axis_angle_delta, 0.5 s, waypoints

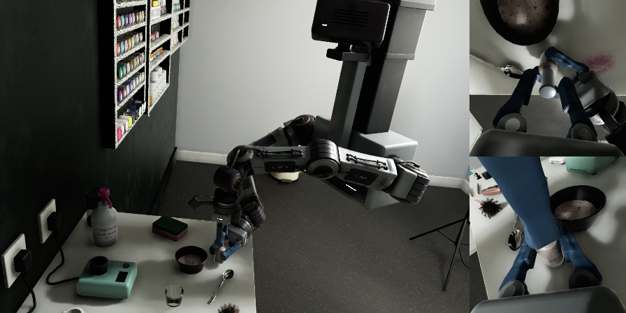R 495 17 33, 87 42 -27, 43 -90 0, 24. L 493 16 86, 0 0 -100, -71 -71 0, 29. Base. Camera 982 809 718, -49 -78 -39, -86 49 11

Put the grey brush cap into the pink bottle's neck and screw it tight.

right position: 0.0 0.0 0.0; gripper: 0.0
left position: 0.0 0.0 0.0; rotation: 0.06 0.05 1.00 0.5; gripper: 1.1
base: 0.0 0.0 0.0
